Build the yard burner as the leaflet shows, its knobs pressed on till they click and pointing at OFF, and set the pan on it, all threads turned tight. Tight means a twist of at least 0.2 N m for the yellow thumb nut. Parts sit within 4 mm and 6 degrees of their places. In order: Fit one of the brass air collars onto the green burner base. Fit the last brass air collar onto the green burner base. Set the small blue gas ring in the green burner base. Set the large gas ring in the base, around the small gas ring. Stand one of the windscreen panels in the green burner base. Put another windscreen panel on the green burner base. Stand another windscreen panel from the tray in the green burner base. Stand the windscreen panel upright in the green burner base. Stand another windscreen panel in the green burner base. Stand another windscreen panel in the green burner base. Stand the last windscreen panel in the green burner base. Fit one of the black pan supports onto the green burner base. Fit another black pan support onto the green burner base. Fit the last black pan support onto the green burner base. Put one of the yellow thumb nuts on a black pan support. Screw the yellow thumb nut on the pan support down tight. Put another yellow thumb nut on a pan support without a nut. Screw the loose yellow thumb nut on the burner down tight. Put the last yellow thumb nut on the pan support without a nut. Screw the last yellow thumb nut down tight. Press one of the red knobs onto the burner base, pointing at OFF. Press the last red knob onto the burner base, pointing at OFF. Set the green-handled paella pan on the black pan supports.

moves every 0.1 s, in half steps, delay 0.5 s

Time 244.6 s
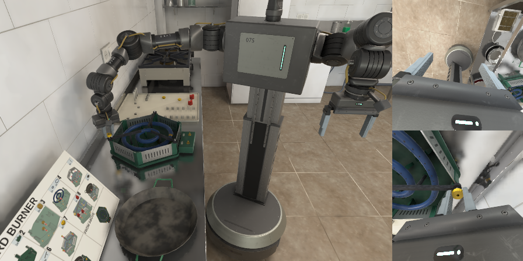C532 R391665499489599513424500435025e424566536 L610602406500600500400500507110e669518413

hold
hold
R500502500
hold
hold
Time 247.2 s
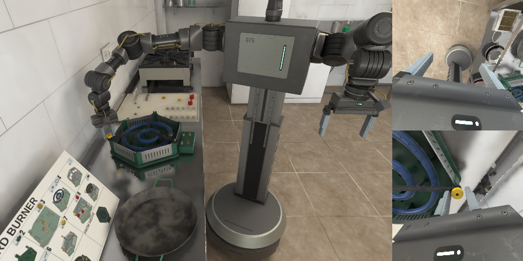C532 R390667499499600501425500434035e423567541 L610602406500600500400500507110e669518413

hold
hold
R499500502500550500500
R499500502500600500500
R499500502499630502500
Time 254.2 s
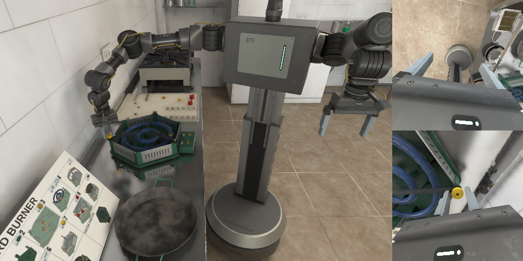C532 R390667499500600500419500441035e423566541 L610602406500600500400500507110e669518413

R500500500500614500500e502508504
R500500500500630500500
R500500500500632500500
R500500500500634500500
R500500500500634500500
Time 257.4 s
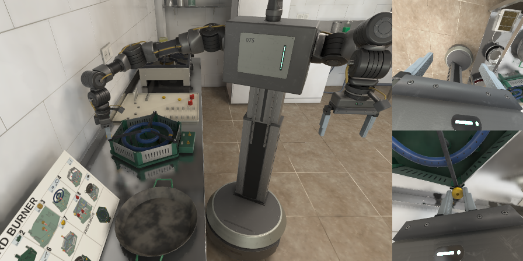C532 R390667499500600500540500408025e425580544 L610602406500600500400500507110e669518413

R500500500500426500500
R500498500500386500500
R500498500500370500500
R500498500500366500500
R500500500500366500500e497482498
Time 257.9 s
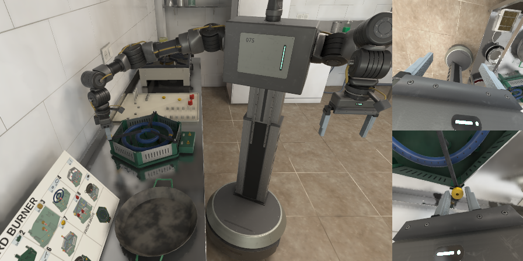C532 R390667499500600500541500409035e425580544 L610602406500600500400500507110e669518413

R501500498500368500500
R500500500500368500500
R500500500500366500500
R500498500500366500500
R500498500500366500500
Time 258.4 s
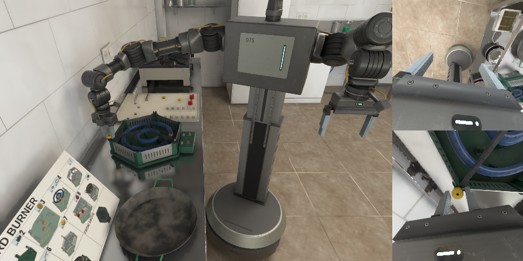C532 R390667499500600500598500482035e425578545 L610602406500600500400500507110e669518413

R500498500500366500500
R500500500500366500500
R501500498500366500500e496484492
R500500500500366500500
R502500501500368500500
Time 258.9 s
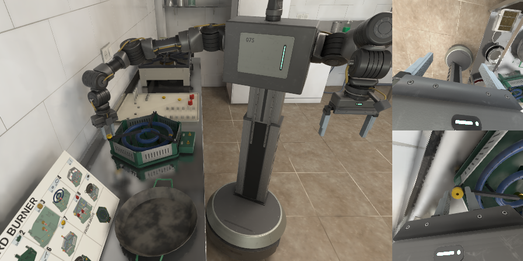C532 R391667499500600500560500580035e424575544 L610602406500600500400500507110e669518413

R502500501500366500500
R500500500500366500500
R498498499500366500500
R500500500500366500500e497480490
R500500500500366500500
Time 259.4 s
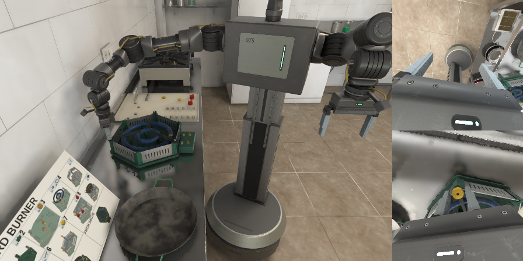C532 R390667499500600500454500589035e424572543 L610602406500600500400500507110e669518413

R502500501500366500500
R500498503500394500500
R500498500500440500500
hold
hold
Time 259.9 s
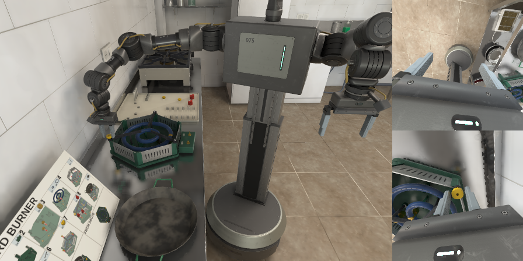C532 R390667499500600500400500496035e423568542 L610602406500600500400500507110e669518413

hold
R502500501500500500465
hold
hold
hold
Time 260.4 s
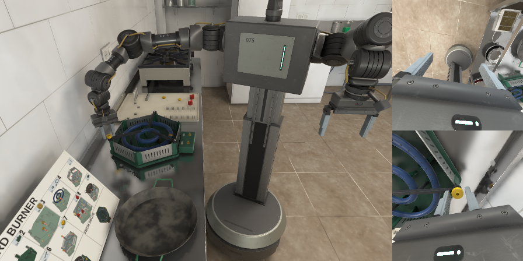C532 R390667499500600500419500441035e423566541 L610602406500600500400500507110e669518413

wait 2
R500500500500528500500
R500500500500574500500
R500500500500614500500
R500500500500630500500
R500500500500632500500
R502500501500632500500
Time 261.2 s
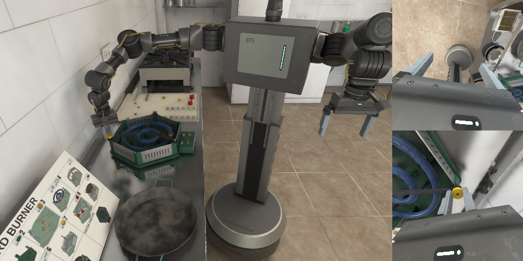C532 R391667499500600500419500441025e423566541 L610602406500600500400500507110e669518413

R502500501500634500500
R502500501500634500500
R502500501500634500500e500508503
R502500501500632500500
R503500500500632500500
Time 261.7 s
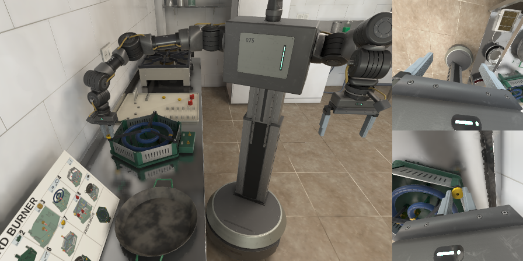C532 R390667499500600500403500522025e423569542 L610602406500600500400500507110e669518413

R503500500500634500500
R503500500500634500500
R503500500500634500500
R503500500500634500500
R501500498500634500500
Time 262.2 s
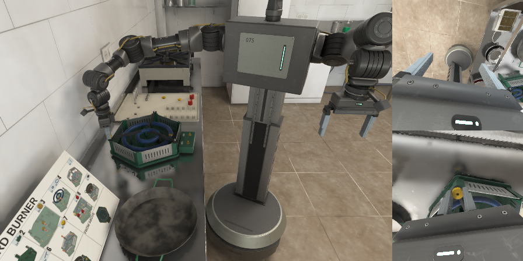C532 R390667499500600500478500597025e424572543 L610602406500600500400500507110e669518413

R501500498500634500500
R501500498500632500500e501506498
R501500498500634500500
R501500498500636500500
R500500500500634500500
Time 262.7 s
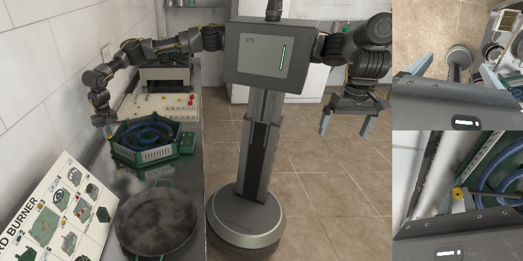C532 R390667499500600500578500562025e424576544 L610602406500600500400500507110e669518413

R500500500500634500500
R500500500500606500500
R500500500500560500500
hold
hold
